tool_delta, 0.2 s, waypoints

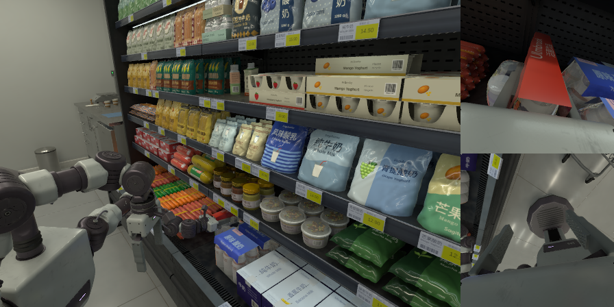R -244 498 656, 0 100 0, -16 0 -99, 104. L -54 782 1300, 79 13 60, 61 0 -79, 46. Camera 929, -1 31 95, 100 4 0

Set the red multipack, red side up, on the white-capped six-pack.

R499500500500500500500 L502499501500501500491
